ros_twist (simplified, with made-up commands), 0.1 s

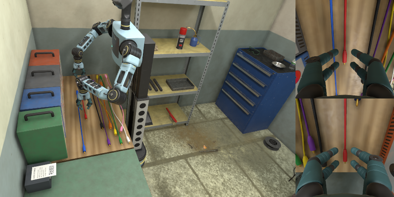R 351 -309 928, 0 0 -100, 100 -2 0, 28, tips 18 -23 131, 19 22 131, -19 22 131, -19 -22 131. L 360 125 927, -1 1 -100, -100 0 1, 29, tips 18 23 131, 19 -22 131, -19 -22 131, -19 22 131. Base. Camera 457 1322 1916, -36 -72 -60, -93 35 13

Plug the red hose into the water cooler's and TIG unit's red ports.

right_twist: {linear: {x: 0.001, y: -0.004, z: -0.126}, angular: {x: -0.03, y: 0.00, z: 0.00}}
right_gripper: {position: 0.029}
right_thumb: {thumb_x: 0.000, thumb_y: 0.000, thumb_z: 0.000}
right_index: {index_x: 0.000, index_y: 0.000, index_z: 0.000}
right_middle: {middle_x: 0.000, middle_y: 0.000, middle_z: 0.000}
right_ring: {ring_x: 0.000, ring_y: 0.000, ring_z: 0.000}
left_twist: {linear: {x: 0.002, y: 0.001, z: -0.130}, angular: {x: 0.00, y: 0.00, z: 0.00}}
left_gripper: {position: 0.029}
left_thumb: {thumb_x: 0.000, thumb_y: 0.000, thumb_z: 0.000}
left_index: {index_x: 0.000, index_y: 0.000, index_z: 0.000}
left_middle: {middle_x: 0.000, middle_y: 0.000, middle_z: 0.000}
left_ring: {ring_x: 0.000, ring_y: 0.000, ring_z: 0.000}
cmd_vel: {linear: {x: 0.000, y: 0.000}, angular: {z: 0.00}}
